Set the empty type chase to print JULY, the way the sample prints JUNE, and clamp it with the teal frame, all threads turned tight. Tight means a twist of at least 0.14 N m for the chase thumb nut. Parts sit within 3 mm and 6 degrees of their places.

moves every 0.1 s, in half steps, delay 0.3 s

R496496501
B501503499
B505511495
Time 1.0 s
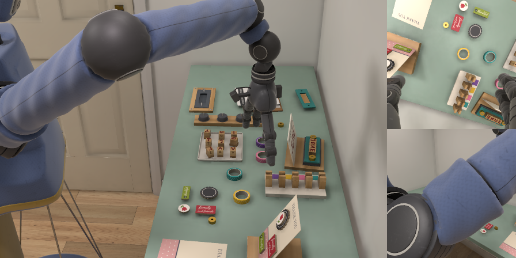C532 R535680532501600500482500598152t500408677i515590678m485590678e458577454

R499498504 B511522489
B516533484
B520542481
B524550477
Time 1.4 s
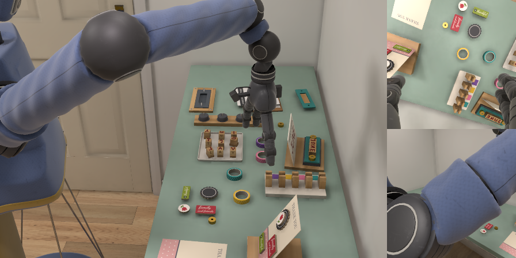C532 R535680533501600501484499599152t500408677i515590678m485590678e458577458

B527555474
B529559472
B529559472
B529558473
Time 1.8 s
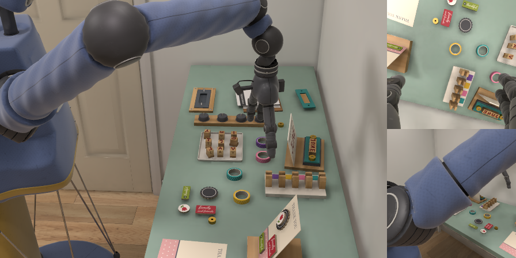C532 R538680543500600500490500600152t500408677i515590678m485590678e456577472

B527555475
B524550477
B521543480
B516532485
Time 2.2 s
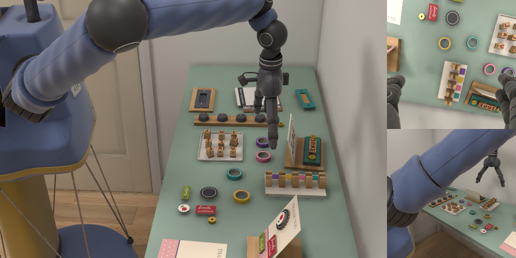C532 R543680552500600500497500600152t500408677i515590678m485590678e455577484

B511523489
B505512494
hold
hold
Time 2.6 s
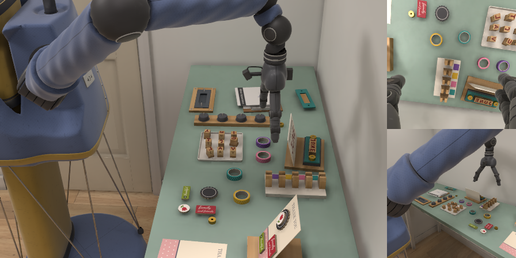C532 R546680559500600500503500600152t500408677i515590678m485590678e454577498

hold
hold
hold
hold
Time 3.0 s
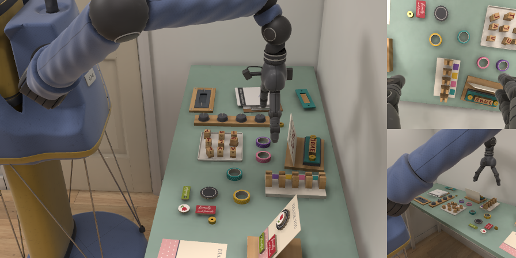C532 R546680559501600500503500600152t500408677i515590678m485590678e454577499

hold
R492500509500494500500t500501500i500499500m500499500
R484504522500488500500t500510500i500490500m500490500
R470512545500474500500t500512500i500488500m500488500
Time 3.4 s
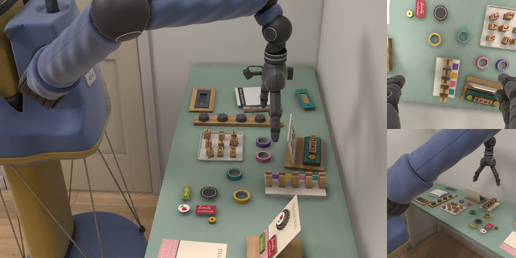C532 R546680559500600500503500600152t500408677i515590678m485590678e455577499

R456518565500458500500t500511499i500489499m500489499
R443526583500446500500t500508499i500490499m500490499e509494514
R436530594500440500500t500507500i500489500m500489500e513492521
R432532597500438500500t500506500i500488500m500488500e518494524
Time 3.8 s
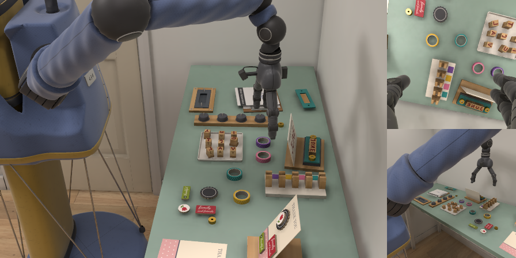C532 R541683568500600500485500599136t500420677i515578678m485578678e455577500

R432532597503436501500t500506500i500488500m500488500e522496524
R432532597503436501500t500507500i500488500m500488500e526496529
R434532595503438501500t500508500i500495500m500495500e530496535
R439528587503442501500t500508500i500495500m500495500e531498536
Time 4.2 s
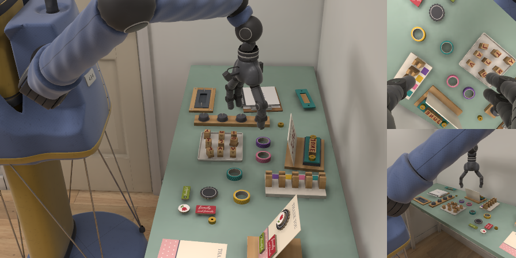C532 R529689585501600499448501585117t500427677i515566678m485566678e458575505

R448524575503450501500t500509500i500497500m500497500e527498533
R463516554503464501500t500499500i500499500m500499500e521502525
R476510535503478501500t500504500i500493500m500493500
R488502516t500501500i500499500m500499500
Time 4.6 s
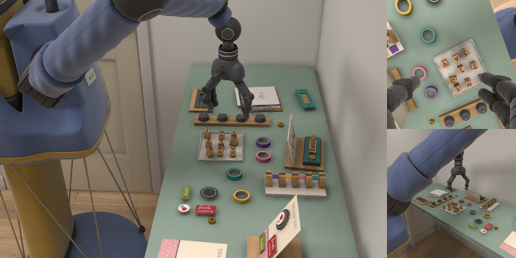C532 R515697606501600499414501551098t500437677i515557678m485557678e465571515

R496500506500498500500t500505500i500499500m500499500
Rt500506500i500497500m500497500
Rt500512500i500491500m500491500
Rt500501500i500499500m500499500
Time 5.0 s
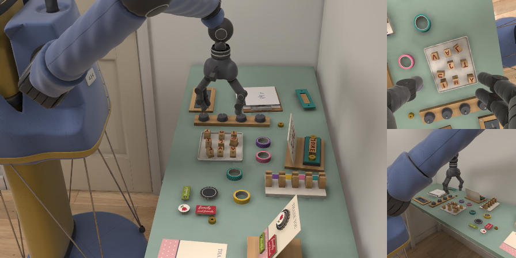C532 R512698610500600500409500542092t500440677i515555678m485555678e467571518

Rt500498500i500504500m500504500
R497496503
R497494505
hold
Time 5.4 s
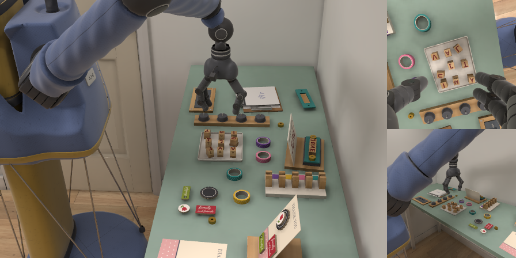C532 R512698610500600500409500542084t500445677i515552678m485552678e467571518

hold
R496498501
hold
R499500503500494500500t500508500i500492500m500492500
R499504503500486500500t500512500i500488500m500488500
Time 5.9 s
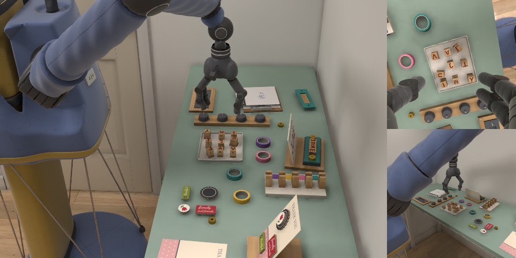C532 R512698610500600500409500542089t500443677i515555678m485555678e467571518

R498512501500470500500i500488500m500488500
R498522501500450500500t500512500i500488500m500488500e506508500
R499528503500436500500t500512500i500488500m500488500e509508503
R499530503500430500500t500512500i500488500m500488500e512508505
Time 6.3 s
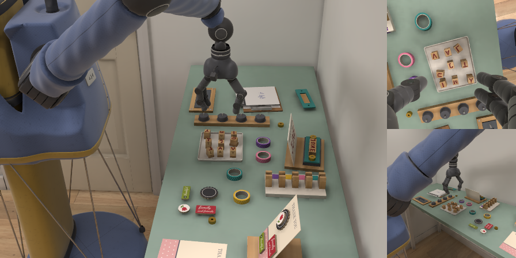C532 R512699610500600500407500538078t500449677i515550678m485550678e467571518

R498530501500430500500t500513500i500488500m500488500e513510502
R498530501502430499500t500511500i500488500m500488500e511510503
R498530501502428499500t500506498i500495499m500495499e511510503
R498530501500430500500t500503500i500497500m500497500e522530491
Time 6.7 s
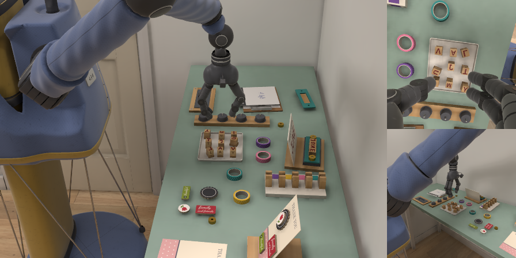C532 R512705610500600500401500490046t500465677i515534678m485534678e470573520

R498532501500428500500t500505499i500497499m500497499e530548482
R498532501500428500500t500512497i500491498m500491498
R498530501500430500500t500502500i500498500m500498500
R497530503500428500500t500506498i500495499m500495499
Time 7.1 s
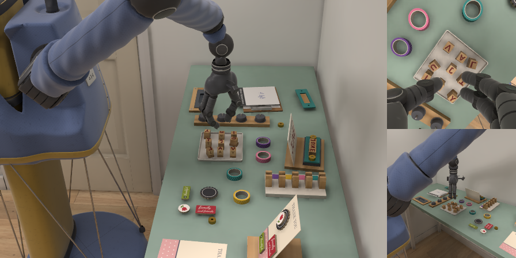C532 R512712610500600500419500442030t500474676i515526678m485526678e474578520

R496530501502432499500t500494502i500503501m500503501e511514503
R498526501502440499500i500502501m500502501e517532488
R498518501500452500500e521544479
R500512500500468500500e514532485
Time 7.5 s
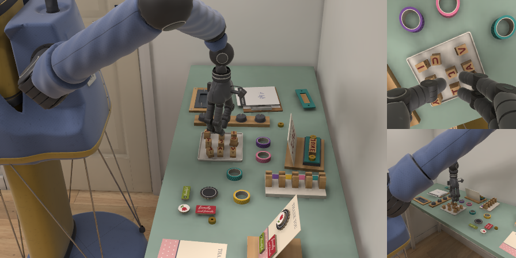C532 R512719610499600500453499412019t500480675i515521677m485521677e477581520

R498506501500484500500
R497500503500494500500
hold
hold
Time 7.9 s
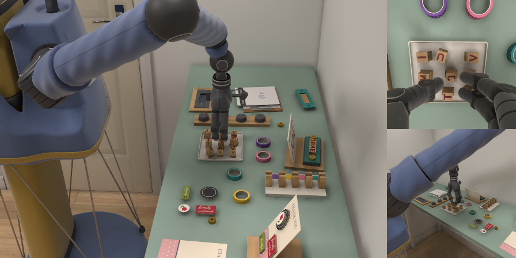C532 R512724609499600500489500401025t500475676i515523678m485523678e480586519

hold
R497506505491500499500
R498514507485498499500
R499516509483498499500
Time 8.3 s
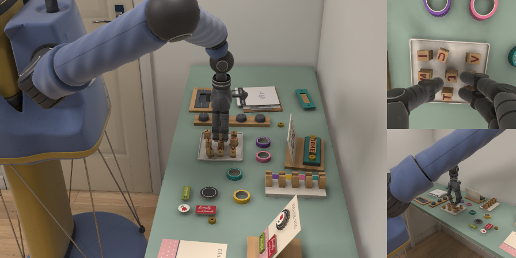C532 R512724610499600500490500401025t500475676i515523678m485523678e480587519

R497516505489500499500
R496520501494500500500
R497522499
R498518501
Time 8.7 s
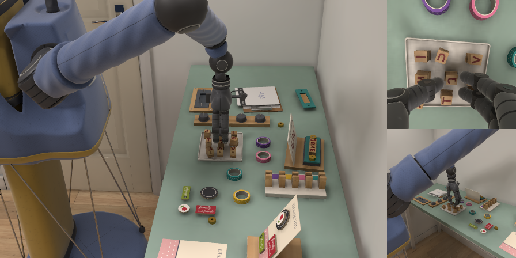C532 R512728611500600490491490401025t500475676i515523678m485523678e486585529

R499510503
R499504503
hold
hold
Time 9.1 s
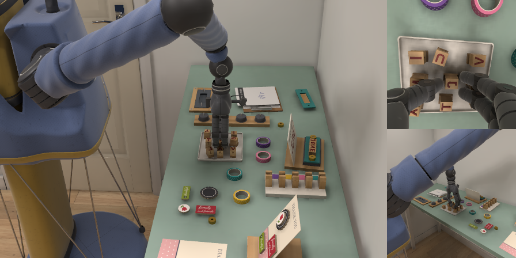C532 R512732610499599489491489401025t500475676i515523678m485523678e488588531

hold
Rt500505500i500495500m500495500
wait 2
Rt500500501i500499500m500495500
Rt500501500m500499500
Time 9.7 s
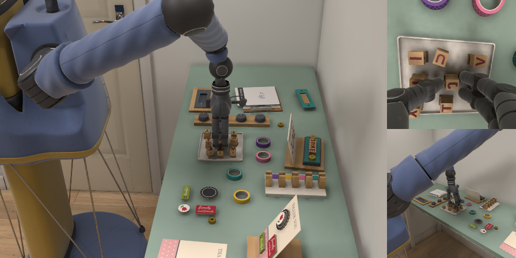C532 R512732610499599489491489401024t500476676i515522678m485523678e488588531

Rt500504498i500497499m500498499
Rt500505498m500499499
hold
R499492503
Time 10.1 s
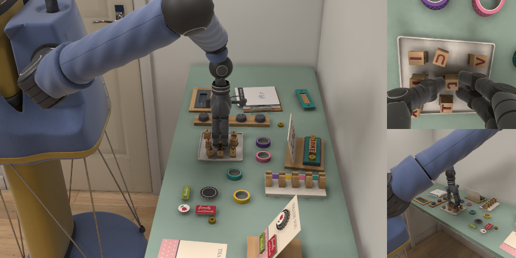C532 R512732610500599489491489401018t500478677i515520678m485518678e488588531

R499482503m500498499
R499464503500498500500e481478493
R497444505500492500500e472466492
R493436530503478501500e477462507
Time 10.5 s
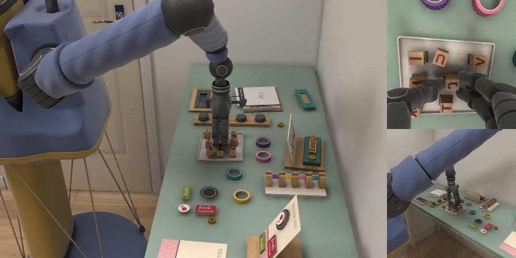C532 R512731610500599489491489401017t500480676i515520678m485519678e488587530

R486440567503458501500e491460538
R478456602503442501500e508466571
R474476624503434501500i500496499e521476592
R474490630503430501500e526484601
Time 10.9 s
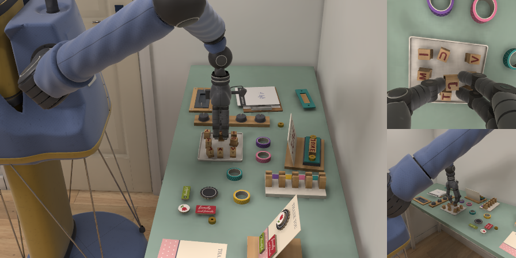C532 R511720614500600491502491400017t500480676i515520678m485518678e483579534

R474496630503430501500t500504499m500497500e525490603
R471498633504430499500e521492607
R470498631504432499500e517494606
R473500632502430499500e512496611
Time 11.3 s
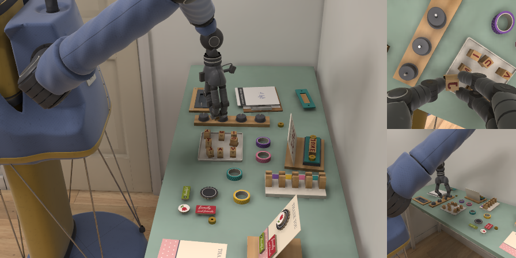C532 R506716640504600493549492413017t500480676i515519678m485518678e488573556

R474502630501430497500e508498611
R474510622501436497500e504502606
R477518606501442497500
R483526579501454497500
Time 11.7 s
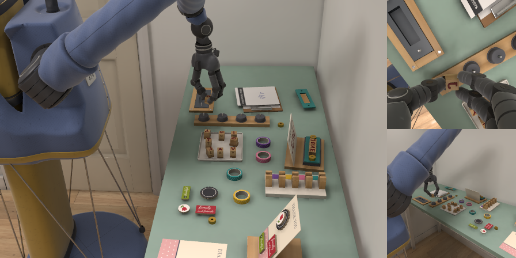C532 R502716664507600496582492443017t500480677i515519678m485518678e490572575

R491528543501470497500
R497522518501484497500
R499510504
R498500501
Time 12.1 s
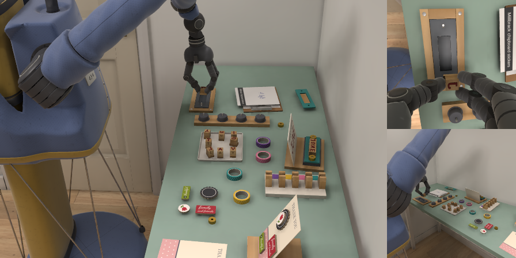C532 R497720687510599498598490482017t500480677i515519678m485518678e490572597

hold
R498498501500500500500
R497498503497502499500
R493500504494510496500
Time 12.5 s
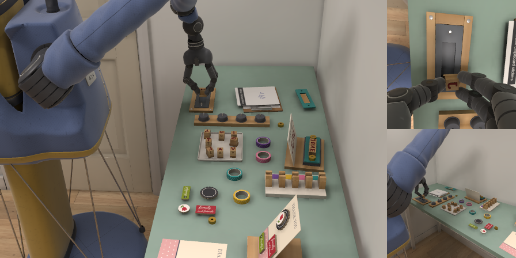C532 R497723689511599500599489489017t500480677i515519678m485518678e491574600

R489506506494512496500
R493514504
R498520501
R500524500
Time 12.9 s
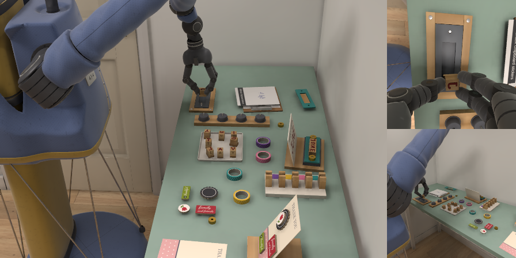C532 R496723689512599498598488487017t500480677i515519678m485518678e491574602

R498520501
R497512503
R497504503499500498500
hold
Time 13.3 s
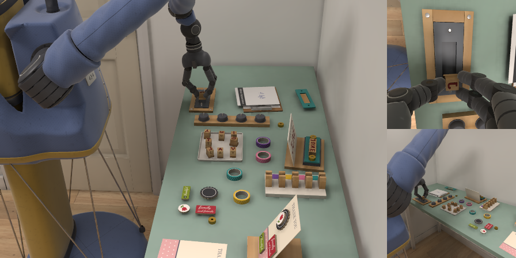C532 R496728689513599496598487484017t500480677i515519678m485518678e493577606

hold
R498498501
hold
R498500501
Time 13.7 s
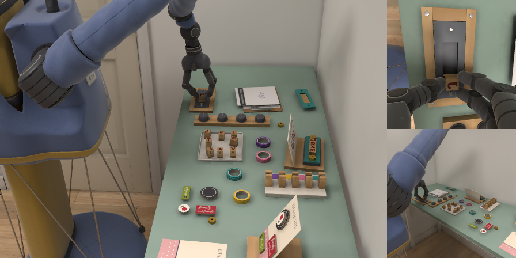C532 R496729689513599496598486484017t500480677i515519678m485518678e493577607

R498500501
R498502501
R498506501
R498508501
R498510501
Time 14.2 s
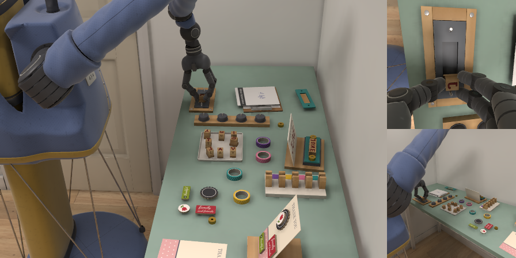C532 R496730689513599496598486484017t500480677i515519678m485518678e493578606

R498508501
hold
hold
Rt500502499i500497499m500498499
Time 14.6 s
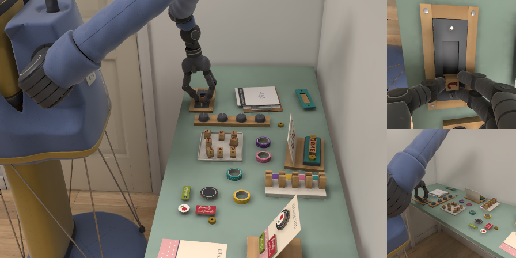C532 R496732689513599496598486484016t500480676i515519678m485518678e494579607

Rt500501500i500499500m500499500
Rt500499500i500501500m500501500
Rt500497500i500502500m500502500
Rt500496500i500503500m500504500
Rt500495501i500503500
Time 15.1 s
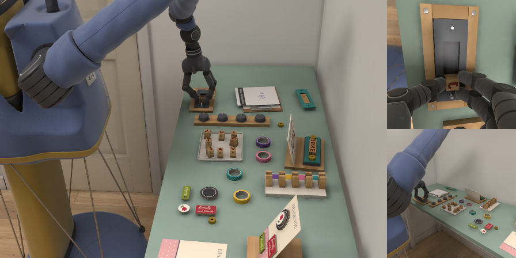C532 R496732689513599496598486484016t500480676i515520678m485518678e494579607

Rt500495501
Rt500495501
Rt500495501
R498490501t500495501
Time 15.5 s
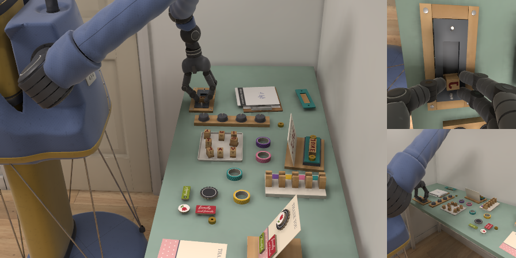C532 R496732689513599496598486484021t500479675i515523679m485522679e494579607

R498478501
R502458493t500499501m500502500e484472482
R508448479501502502500t500501500
R520456445501506504500i500499499m500501499
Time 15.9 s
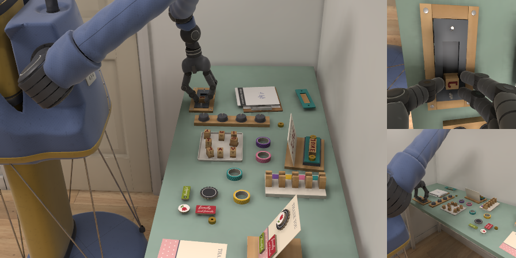C532 R496731689513599496598486484026t500475676i515524679m485522679e494579607

R532472410502508506500
R540486389502508506500t500501500e503496377
R542492382502510506500e498502375
R541496384502510506500e496506375
